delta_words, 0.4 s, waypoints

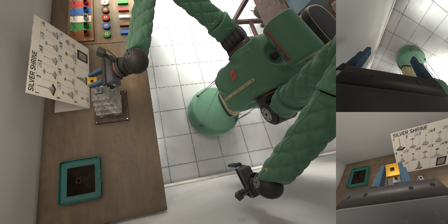R -252 558 299, -87 48 -14, -16 -1 99, 35. L 393 750 -82, 0 100 0, -38 0 93, 110. Base. Camera 880, 8 95 30, 100 -9 0

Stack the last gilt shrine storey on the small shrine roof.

R left 4 down 6 away 1 tipaway 0 close 10 L right 0 B500500500
